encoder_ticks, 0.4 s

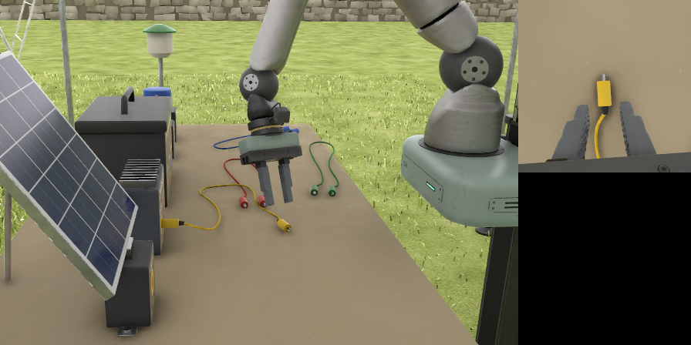R joints 16 37 13 125 28 33 -141, 413 52 836, -15 40 -91, 94 35 0, 30. Torso joints 532. Base. Camera 560 1111 1230, -10 -95 -31, -100 10 2
2236,2469,2197,3469,2362,2424,445,30,532,0,0,2048

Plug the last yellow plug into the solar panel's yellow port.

2235,2521,2217,3475,2384,2362,440,30,532,0,0,2048
